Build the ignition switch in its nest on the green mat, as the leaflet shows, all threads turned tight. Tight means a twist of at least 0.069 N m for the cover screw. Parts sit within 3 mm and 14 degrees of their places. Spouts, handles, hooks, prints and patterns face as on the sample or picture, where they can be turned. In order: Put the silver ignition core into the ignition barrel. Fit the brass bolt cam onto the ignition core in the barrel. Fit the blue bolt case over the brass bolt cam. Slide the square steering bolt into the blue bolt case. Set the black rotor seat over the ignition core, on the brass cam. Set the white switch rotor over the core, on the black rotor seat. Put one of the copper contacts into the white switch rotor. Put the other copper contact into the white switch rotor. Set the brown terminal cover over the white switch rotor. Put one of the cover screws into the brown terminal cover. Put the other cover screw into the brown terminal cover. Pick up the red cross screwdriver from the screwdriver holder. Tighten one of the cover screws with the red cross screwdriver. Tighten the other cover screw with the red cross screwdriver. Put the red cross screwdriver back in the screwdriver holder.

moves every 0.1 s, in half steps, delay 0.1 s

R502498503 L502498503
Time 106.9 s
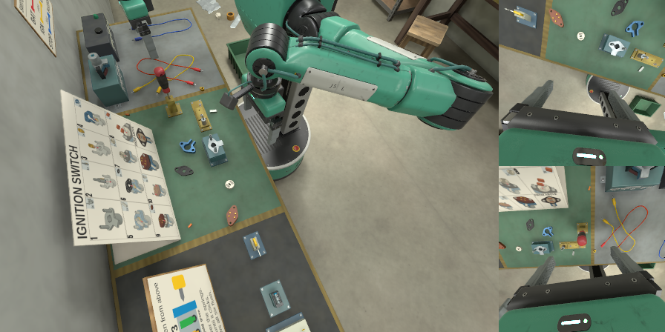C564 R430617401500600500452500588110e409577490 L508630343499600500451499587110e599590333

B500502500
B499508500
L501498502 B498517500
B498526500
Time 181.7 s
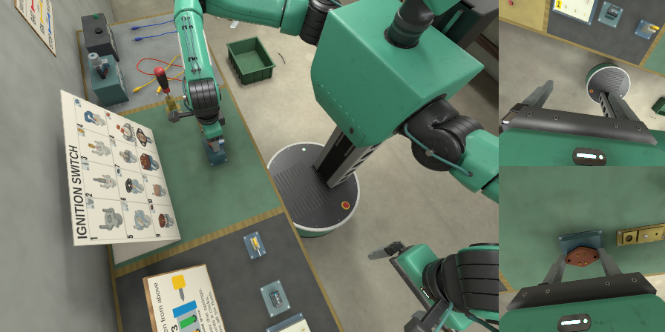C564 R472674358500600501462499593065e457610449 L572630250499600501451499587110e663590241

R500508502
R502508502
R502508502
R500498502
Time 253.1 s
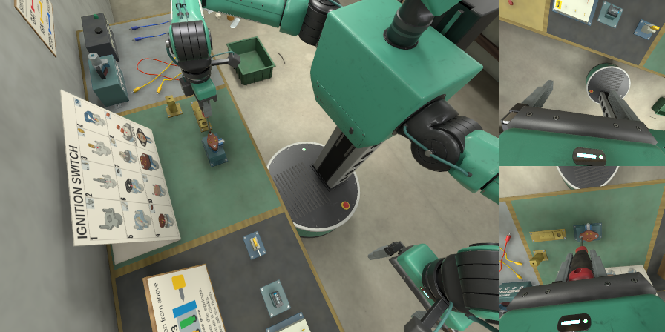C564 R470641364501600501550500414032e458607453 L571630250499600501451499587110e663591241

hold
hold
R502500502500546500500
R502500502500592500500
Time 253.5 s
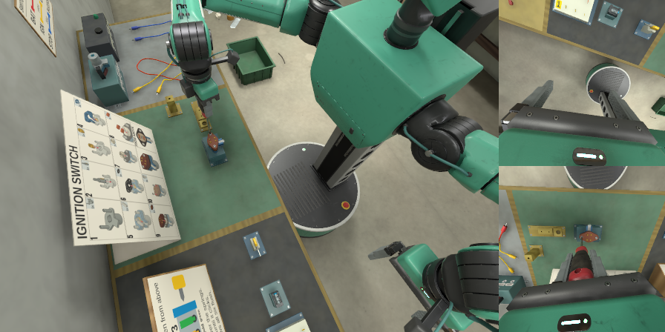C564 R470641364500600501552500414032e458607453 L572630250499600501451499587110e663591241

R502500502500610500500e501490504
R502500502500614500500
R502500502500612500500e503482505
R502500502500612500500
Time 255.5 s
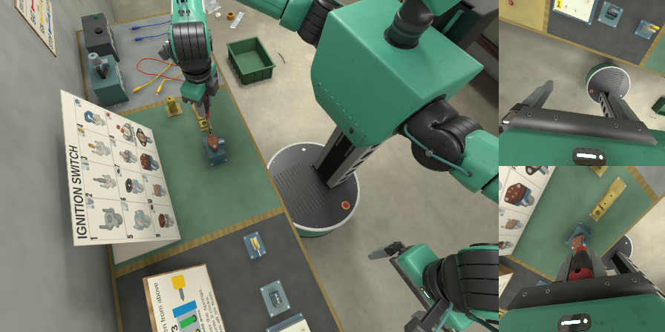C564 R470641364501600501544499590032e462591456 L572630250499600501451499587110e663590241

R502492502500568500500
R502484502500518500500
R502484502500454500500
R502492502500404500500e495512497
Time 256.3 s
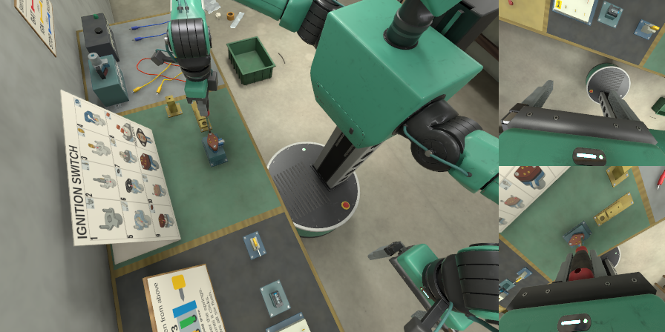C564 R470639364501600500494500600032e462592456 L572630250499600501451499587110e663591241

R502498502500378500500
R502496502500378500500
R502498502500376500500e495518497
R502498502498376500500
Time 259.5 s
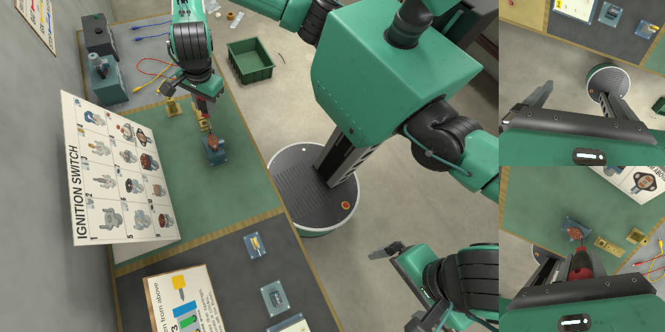C564 R470641364500600500420500560032e461594456 L572630250499600501451499587110e663590241

R502500502500622500500
R502500502500622500500
R502500502500622500500e506480499
R502500502500616500500
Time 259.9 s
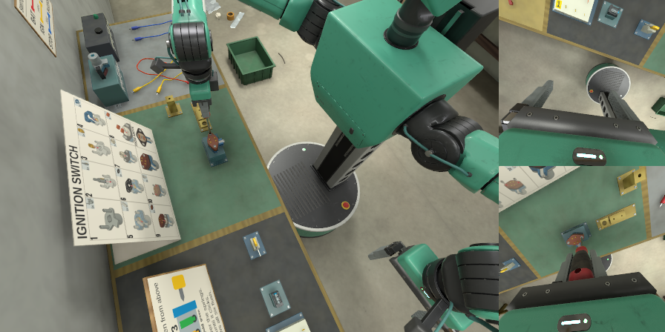C564 R471641364500600500496500600032e462590456 L572630250499600501451499587110e663591241

R502500502500590500500
R500500502500560500500
R500500502500544500500e502490498
R502500502500540500500
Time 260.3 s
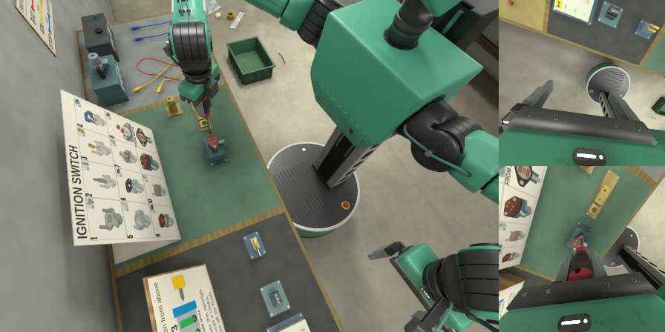C564 R470641364501600501556499583032e464586456 L572630250499600501451499587110e663591241

R501500504500540500500
R501500504500538500500
R500500502500524500500
R500500502500508500500
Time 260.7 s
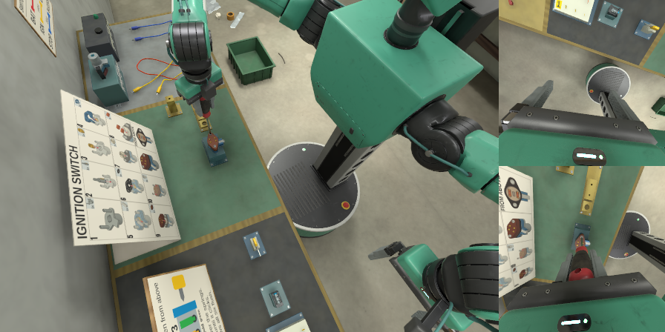C564 R471641364501600500574499567032e464585456 L572630250499600501451499587110e663591241

hold
hold
R502492502
R502484502500492500500
R502484502500450500500e498502500
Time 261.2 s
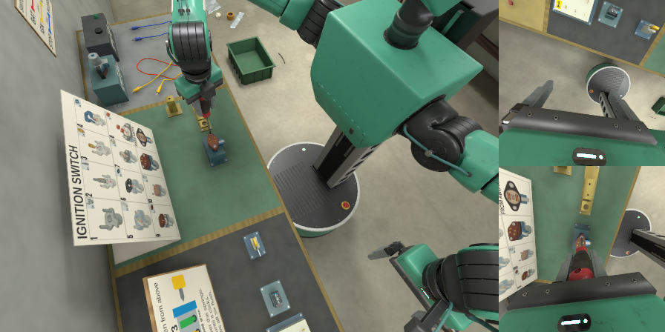C564 R471640364501600501575499566032e464585456 L571630250499600501451499587110e663591241

R502492502498404500500e494514499
R499498504498382500500e492522498
R499498504500380500500
R502498502500378500500
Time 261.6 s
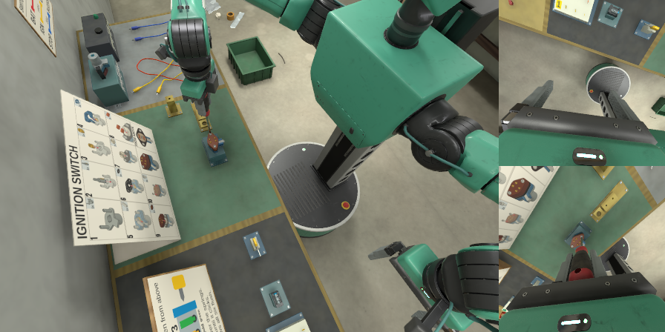C564 R470639364501600501505499600032e463588456 L572630250499600501451499587110e663591241

R502496500500378500500e493520496
R502496502498378500500
R502498502500378500500
R502498502500378500500e493520494
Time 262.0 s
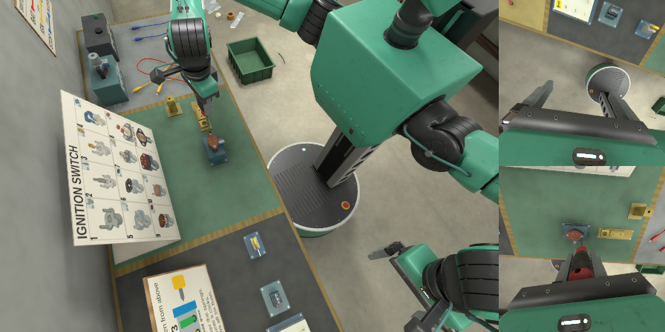C564 R470639364501600500433500575032e462592456 L572630250499600501451499587110e663591241

R502498502500378500500
R502498502498378500500e495518495
R502498502498378500500
R502496502500378500500e495516495
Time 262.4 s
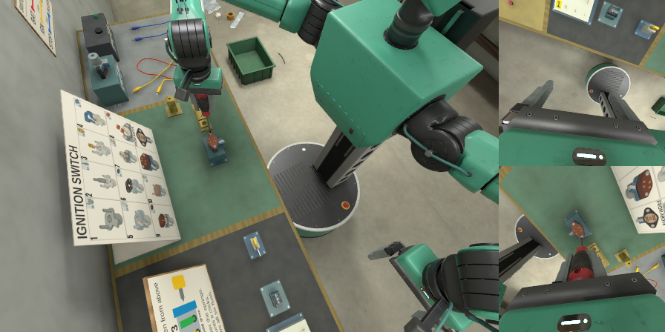C564 R470639364501600500400501494032e461596455 L572630250499600501451499587110e663591241

R502498502500378500500
R502498502498378502500e497516495
R502498502498378500500
R502498502500376500500
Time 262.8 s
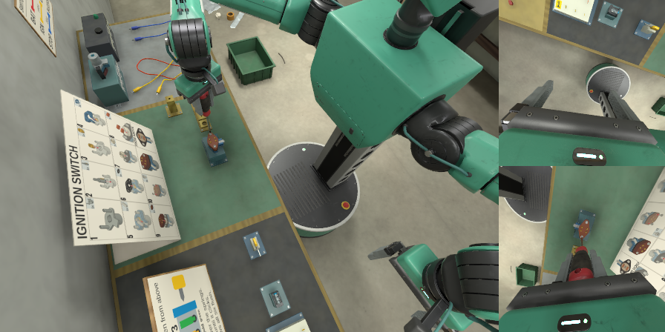C564 R470639364501600500442501418032e460600454 L572630250499600501451499587110e663591241

R502498502500378500500e495516493
R502498502498378500500
R502498502498378500500e497516495
R502508502500380502500
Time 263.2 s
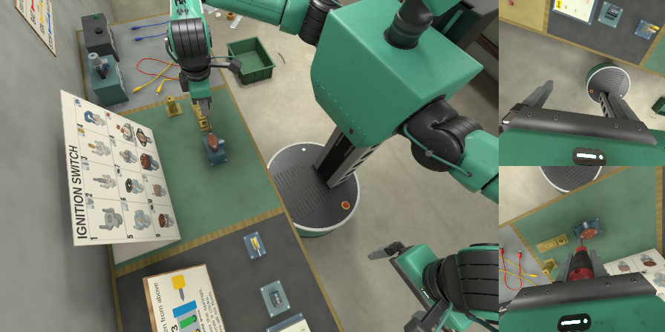C564 R471639364501600501528500404032e459604454 L572630250499600501451499587110e663591241

R500512502498388502500e497522495
R502510502498428500500e498514498
Re500504500
R502500502500496500500
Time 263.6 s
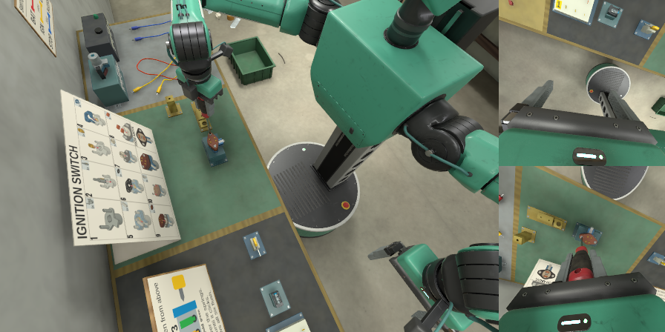C564 R470641364500600500580500441032e458607453 L572630250499600501451499587110e663590241

hold
R502500502500508500500
R501500504500550500500
R501500504500594500500e502490502
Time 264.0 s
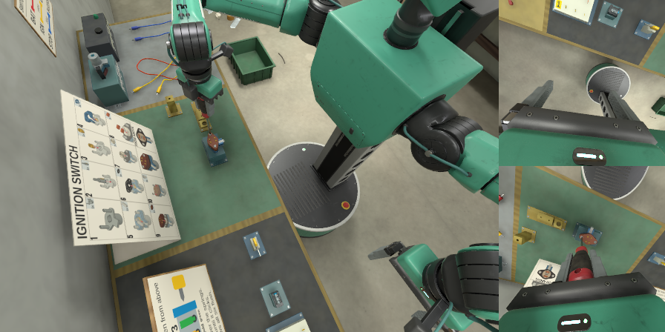C564 R470641364500600500571500430032e458607453 L572630250499600501451499587110e663591241

R502500502500618498500
R502500502500622500500e502486498
R502500502500622500500e504480501
R502500502500618500500
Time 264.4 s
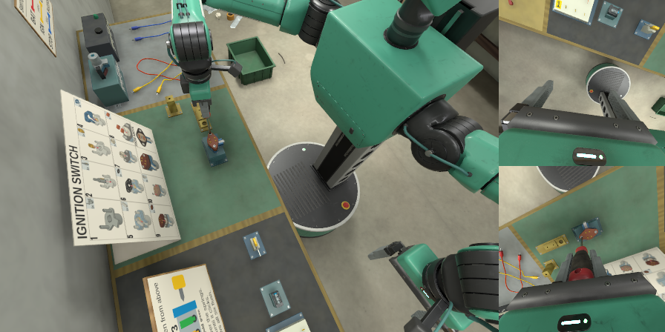C564 R471641364500600500503500400032e459605454 L572630250499600501451499587110e663591241

R502500502500590498500
R502500502500560498500
R502500502500544498500
R502500502500540500500e500494498
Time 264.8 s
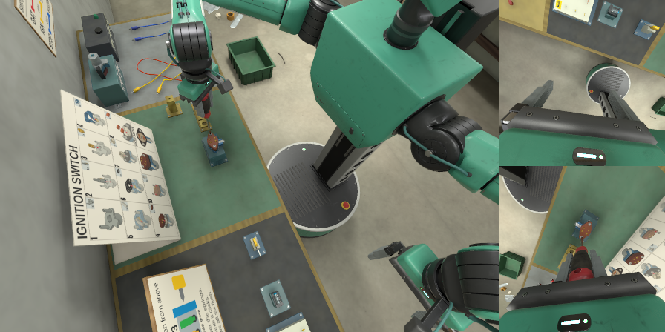C564 R470641364500600500447500415032e459602454 L572630250499600501451499587110e663591241

R502498502500490500500
hold
hold
hold
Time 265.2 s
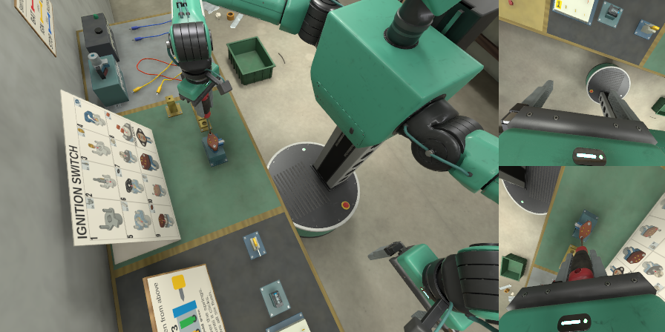C564 R470641364501600500447501415032e459602454 L572630250499600501451499587110e663591241

hold
R502500502
R502502502500506500500
R502504502500540500500
R502504502500568500500
R502504502500554500500
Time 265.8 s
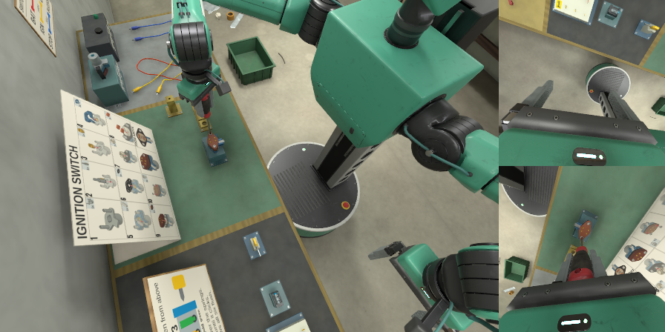C564 R471641364500600500438500421032e459602454 L572630250499600501451499587110e663590241

hold
hold
hold
R499490504
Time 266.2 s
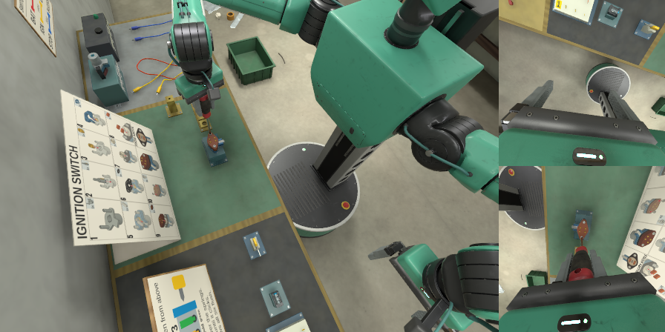C564 R471641364500600500422500438032e459602454 L572630250499600501451499587110e663590241

R496476507
R481460523500506500500e508482520
R463454541500510500500e513480537
R445466560500512500500
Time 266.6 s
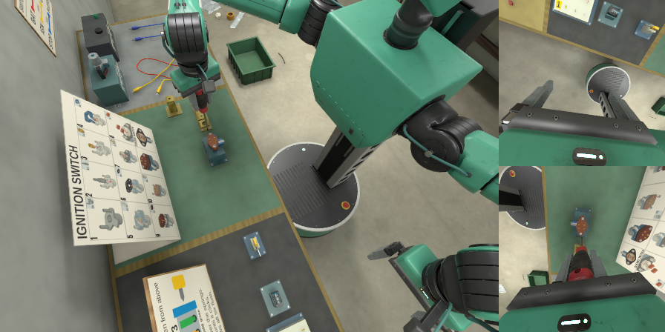C564 R468636367500600500420500440032e460600456 L572630250499600501451499587110e663591241

R433482570500514500500
R426492573500516500500
R426496573500518500500
R430502573500516502500
